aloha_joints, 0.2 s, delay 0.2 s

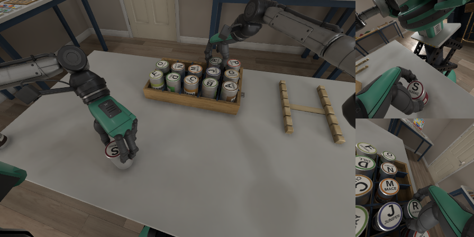R joints 96 1 -87 36 99 -52 -23, 694 57 896, 2 1 -100, 61 80 2, 43, tips 15 15 124, 24 73 126, 7 73 126, -10 43 56, -22 42 51. L joints 66 87 -65 128 124 -82 -64, 271 241 887, -28 8 -96, 26 96 0, 46, tips 15 -14 125, 24 -75 126, 6 -75 126, -10 -40 66, -21 -39 60. Torso joints 205. Base. Head 17 43. Camera 151 24 1245, 57 21 -79, 29 -96 -5
[1.158, 1.527, -1.141, 2.231, 2.159, -1.439, -1.121, 0.48, 0.015, -0.014, 0.125, 0.024, -0.075, 0.126, 0.006, -0.075, 0.126, -0.010, -0.040, 0.066, -0.021, -0.039, 0.060, 1.674, 0.024, -1.523, 0.625, 1.734, -0.910, -0.408, 0.45, 0.015, 0.015, 0.124, 0.024, 0.073, 0.126, 0.007, 0.073, 0.126, -0.010, 0.043, 0.056, -0.022, 0.042, 0.051, 0.205, 0.000, 0.000, 0.000, 0.298, 0.751]

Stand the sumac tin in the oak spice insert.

[1.159, 1.527, -1.141, 2.231, 2.159, -1.439, -1.121, 0.31, 0.016, -0.024, 0.124, 0.023, -0.071, 0.125, 0.006, -0.070, 0.125, -0.010, -0.040, 0.064, -0.021, -0.039, 0.058, 1.673, 0.037, -1.527, 0.649, 1.729, -0.906, -0.394, 0.29, 0.017, 0.031, 0.122, 0.023, 0.066, 0.124, 0.007, 0.066, 0.124, -0.011, 0.042, 0.056, -0.021, 0.041, 0.052, 0.205, 0.000, 0.000, 0.000, 0.296, 0.748]
